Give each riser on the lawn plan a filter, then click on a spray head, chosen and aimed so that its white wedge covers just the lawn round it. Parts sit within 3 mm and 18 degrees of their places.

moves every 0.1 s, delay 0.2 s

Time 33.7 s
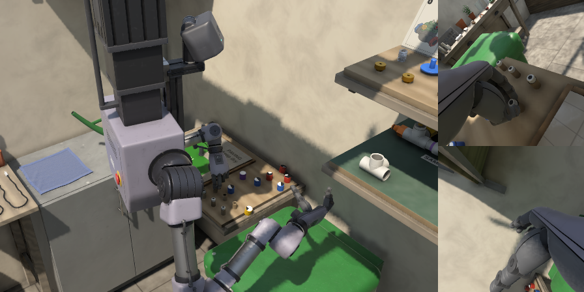C535 R577753556498479598598519506096t515488623i526605624m505606625r484606622l460602603e485785470 L502831661500600500478500598009t515466624i521441625m505442625r489459561l473461555e428784650

L501461511500492500500
L502463525500486500500t501490497m500506497r500499498l500499498
L503471538499482500500
L503480548499480500500
L503489552500479499500
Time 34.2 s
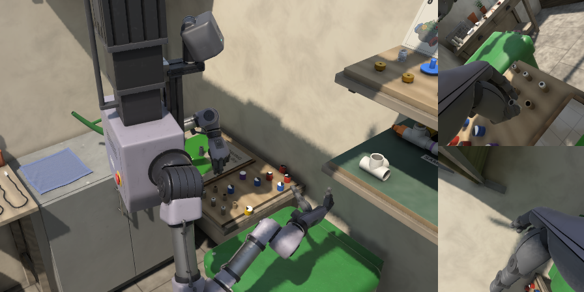C535 R577753556498479598598519506096t515488623i526605624m505606625r484606622l460602603e485785470 L503813671500600500461500592008t515465624i521442625m505443625r488458557l472460551e421772667

L504497549500481499500
L503502545500483500500
L503505536500488500500
L502507526501493500500
L501506513
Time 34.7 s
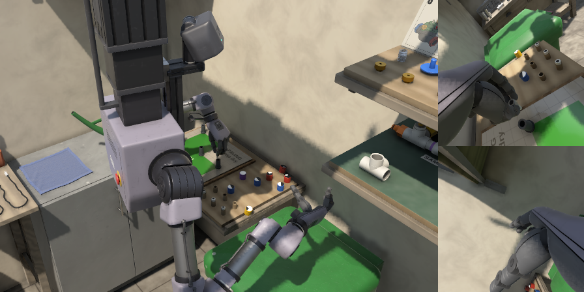C535 R577753556498479598598519506096t515488623i526605624m505606625r484606622l460602603e485785470 L504810693500600499435500576008t515465624i521442625m505443625r488458557l472460551e420762676

hold
hold
L500500500500500500500
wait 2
L500504500
L500508500
